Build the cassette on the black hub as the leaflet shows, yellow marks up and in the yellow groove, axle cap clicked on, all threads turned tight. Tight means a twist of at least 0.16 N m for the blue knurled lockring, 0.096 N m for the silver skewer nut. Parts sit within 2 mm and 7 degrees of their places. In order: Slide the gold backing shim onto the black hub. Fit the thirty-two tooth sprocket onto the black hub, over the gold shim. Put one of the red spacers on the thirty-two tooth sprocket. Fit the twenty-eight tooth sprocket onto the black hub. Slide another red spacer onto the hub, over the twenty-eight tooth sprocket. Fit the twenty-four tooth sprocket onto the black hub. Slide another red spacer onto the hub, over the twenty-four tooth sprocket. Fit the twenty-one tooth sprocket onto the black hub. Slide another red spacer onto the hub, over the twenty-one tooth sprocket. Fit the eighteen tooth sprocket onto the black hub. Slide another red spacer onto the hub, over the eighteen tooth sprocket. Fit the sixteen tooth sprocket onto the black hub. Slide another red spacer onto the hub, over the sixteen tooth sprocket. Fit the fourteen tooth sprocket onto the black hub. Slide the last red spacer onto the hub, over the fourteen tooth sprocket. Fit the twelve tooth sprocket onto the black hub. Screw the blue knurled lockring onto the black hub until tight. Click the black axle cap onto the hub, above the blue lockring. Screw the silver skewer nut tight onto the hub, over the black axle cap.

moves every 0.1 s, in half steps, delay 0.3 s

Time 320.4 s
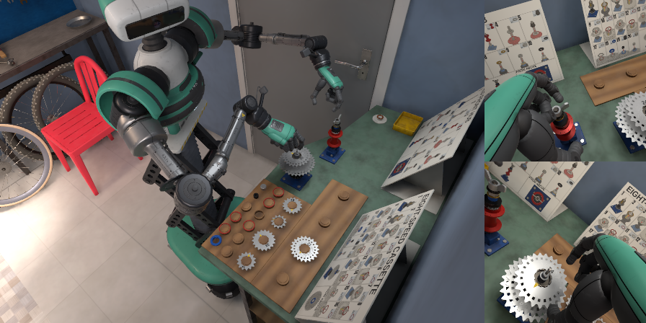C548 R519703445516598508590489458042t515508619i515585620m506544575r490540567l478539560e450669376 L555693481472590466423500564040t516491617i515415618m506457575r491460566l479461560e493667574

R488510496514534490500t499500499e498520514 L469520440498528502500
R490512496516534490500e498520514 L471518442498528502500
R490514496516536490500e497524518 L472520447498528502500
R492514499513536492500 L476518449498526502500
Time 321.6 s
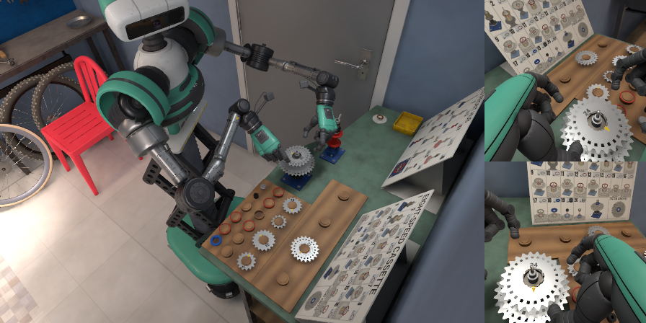C548 R515711443546588513531498405041t515508617i515585618m506544574r490540566l478539560e447685387 L539709452452587485470500595040t516491617i515415618m506457575r491460566l479461560e501676546

hold
hold
R502514500e500496498 L500514500
R504528501 L502528500500502500500
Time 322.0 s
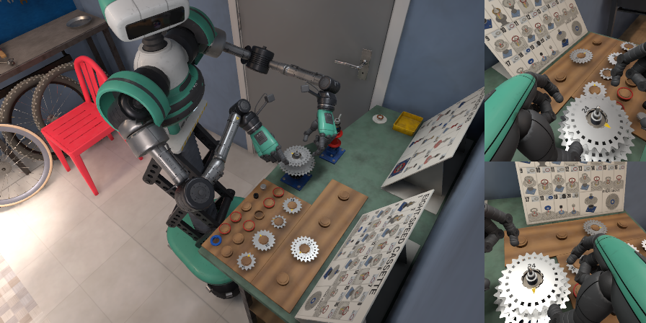C548 R515712443549586512525500403041t515508617i515585618m506544574r490540566l478539560e446687389 L539712451452586486473501596040t516491617i515415618m506457575r491460566l479461560e501677543

R506534501498500500500 L502538502
R504534501 L500536502500502500500
R504528501 L498530500
R504522501 L498524500500502498500
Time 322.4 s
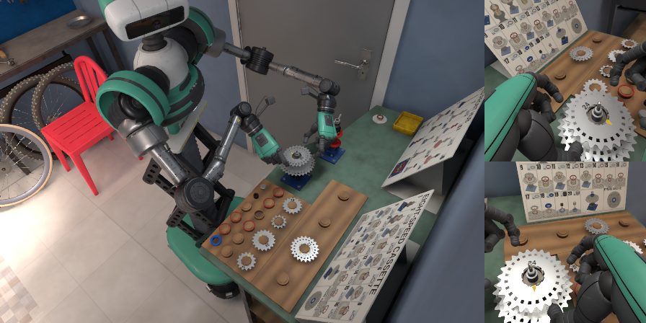C548 R515716443549586512526499403041t515508617i515585618m506544574r490540566l478539560e446687389 L539715451452586486474501597040t516491617i515415618m506457575r491460566l479461560e501677542

R506512501 L494516499
R508506503 L492510499
R508500503 L492504499
R508500503 L492500499
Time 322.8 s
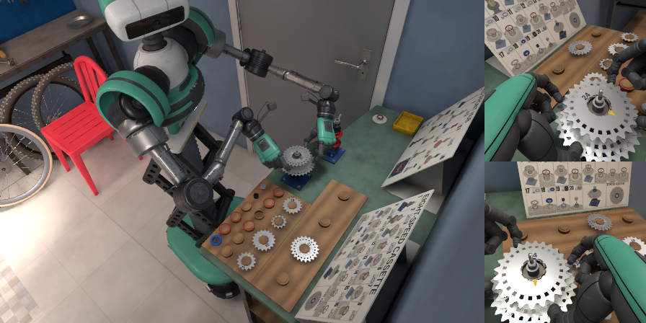C548 R516721443549587512525499403041t515508617i515585618m506544574r490540566l478539560e445689390 L539722451452587487475501597040t516491617i515415618m506457575r491460566l479461560e499679541

R508498501 L492498499
R508498501 L490498496
R506496501 L492496497
R504494501 L494494499
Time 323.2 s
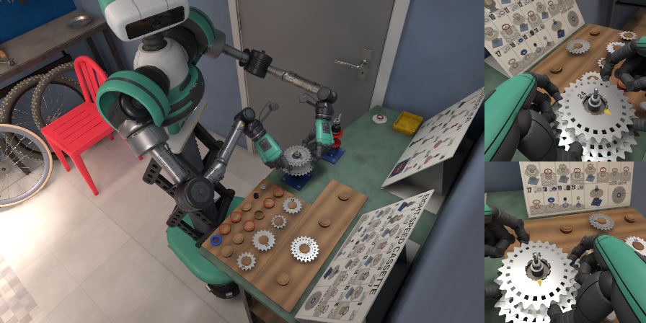C548 R518722444549587512526499403041t515508617i515585618m506544574r490540566l478539560e446689391 L537722451452587487475501597040t516491617i515415618m506457575r491460566l479461560e499680542

R502492500 L498492500
R502492502 L498492500
R500490502 L500490500
R500490500 L500490500
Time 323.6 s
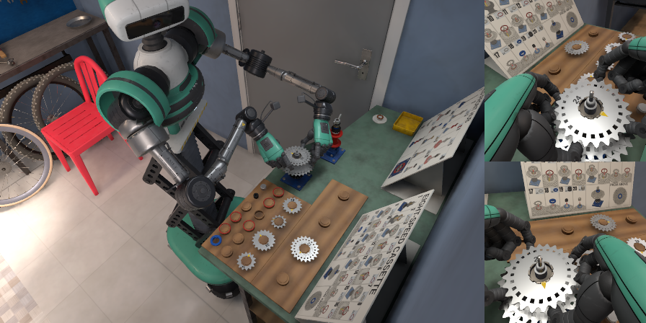C548 R519721444549587512526499403041t515508617i515585618m506544574r490540566l478539560e446689392 L536722451452587487475501597040t516491617i515415618m506457575r491460566l479461560e498680542

R502494500 L498492500
R504498501 L494496499
R506498503 L492498499
R506498503m500500501 L494500499
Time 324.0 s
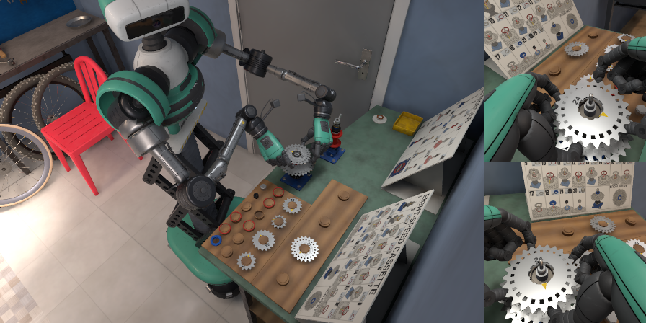C548 R519719444549586512526499403041t515508617i515585618m506544574r490540566l478539560e447688392 L536720451452587487475501597040t516491617i515415618m506457575r491460566l479461560e499680543

L496500499
Rt501500499 Lt500501500m500499500
Li501501501
hold
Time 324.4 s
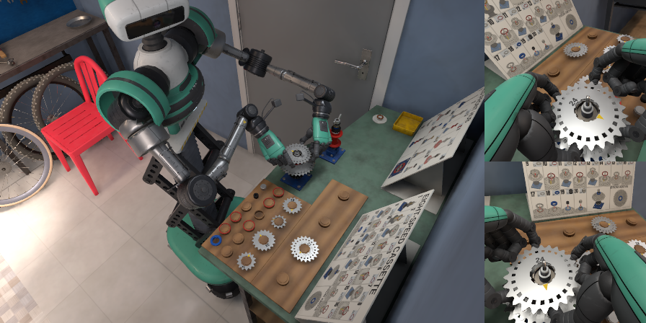C548 R520719445549587512526499403041t514508617i515585618m506543574r490540566l478539560e448688392 L535720450452587487475501597040t515491617i515414618m506457574r491460566l479461560e498680543

hold
R501506496499500496500 L494502497500500498500i501502500e501496506
R501510496499498494500 L493506495501498494500
R501508496 L493504495m500500501
Rt502501501 Lt500499500
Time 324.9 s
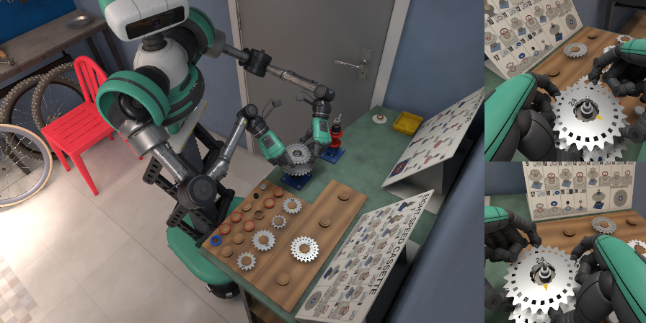C548 R520719445549587512526499403041t514508616i515585618m506543574r490540566l478539560e448688392 L535720450452587487475501597042t515492617i515414618m506456574r491460566l479461560e498680543

Li501502500
Rm499500502 Lt501499500
hold
Li501503500m500501502
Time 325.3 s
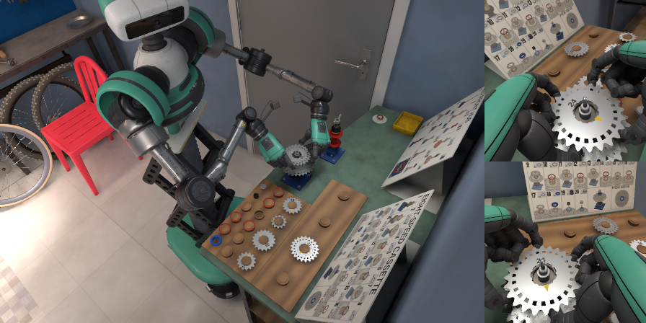C548 R520720444551585512526497404042t514508616i515586618m506543574r490540566l478539560e446688391 L534720450455588487474501597042t514492617i515414618m506456574r491460566l479461560e498680544

Ri501499500
Li501503499
R502500498498500500500t503501499 L498502500496500501500t502499500
R502502498498498502500m501501501e509494497 L498506500
R502504498498498502500t503501499e507494497 L498508502498498502500
R502504498 L498506500m499499501
hold
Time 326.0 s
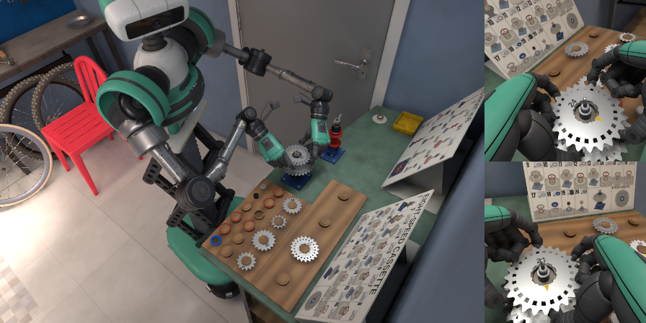C548 R520720444551585511526497404041t514508617i515586618m505543574r490540566l478539560e446688391 L534720449454588486474502597041t514492617i515415618m506457574r491460566l479461560e498680544

R502502500i501498500m500500502
hold
Lt501500499i501503500
R502500500 L498500500
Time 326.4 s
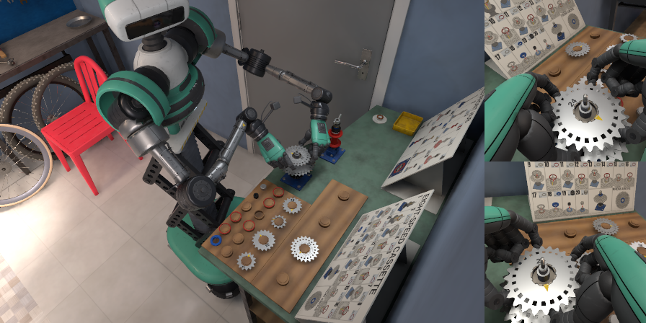C548 R520721444550586511527496404041t515509617i515586618m506544574r490540566l478539560e447688391 L534722450454588485473503596040t515491617i515415617m506457574r491460566l479461560e498681545

R500506500 L498506500i501503501
R498510500 L500512500m501500502
R492508499 L508510503
R484502497i500498499 L517502509
R476500496m499500502 L524498512t501500501
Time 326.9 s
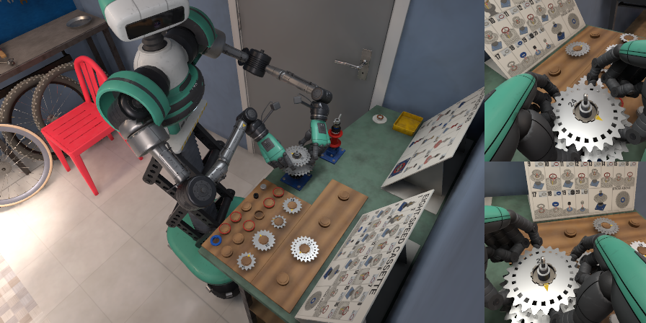C548 R520722444550586511527496404041t515509617i515586618m507544574r490540566l478539560e447688391 L534722450454587485473503596040t515491616i515415618m505457574r491460566l479461560e498681545

R478498496t500500501i499500500 L525496510t500500501i500500499m500499500
R486484498t498499501i499501501m500500499 L515484505t499500501i499498500m500500499
R494470497t498499500 L506468501t499500500
R500456500i500501500 L500454500
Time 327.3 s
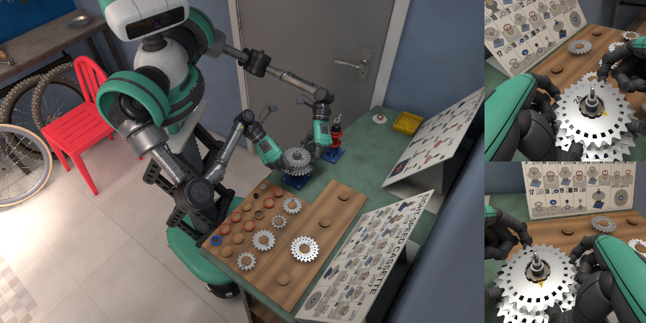C548 R518723443550586511527496404040t517509616i515584617m506544576r490540566l478539560e445688390 L537723451454587485473503596039t516491616i516417618m506457576r491460566l479461560e498680544

R500452500e516486499 L500450500
R500458502e516486499 L500458502
R500470500 L500470500
R500486500
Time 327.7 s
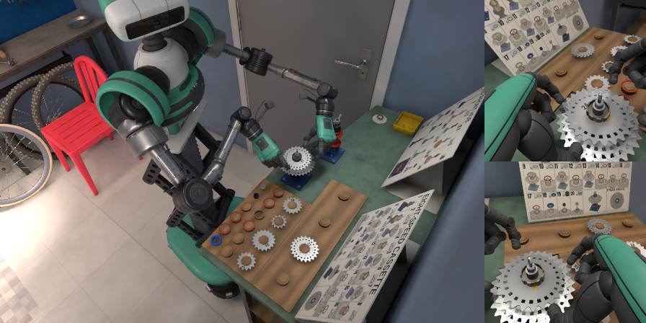C548 R516717443550586511527496404041t515508617i515585618m506544575r490540566l478539560e445688389 L539718451454587484473503596040t515491617i515415618m506457575r491460566l479461560e499678544

hold
hold
hold
Rt500500501i501501501m500500501
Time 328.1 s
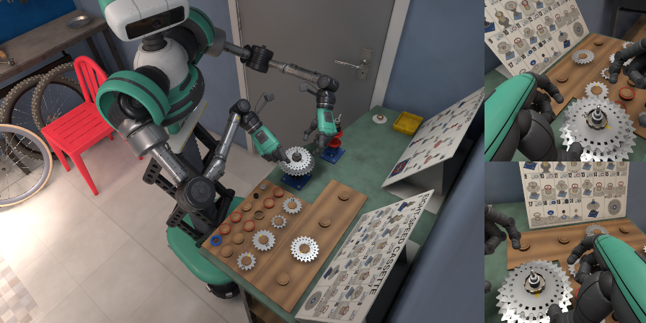C548 R516711443550586511527496404041t515508617i515585618m506544575r490540566l478539560e447686389 L539711452454587484473503596040t515491617i515415618m506457575r491460566l479461560e501676545

Rt500495504i502507505m499501513
Rt501488507i504514507m499511534
Rt500484505i507514505m499541546
Rt500487502i506510502m501555535
Rt502491500i505504501m501549516
Rt500495500i502503500m501527502
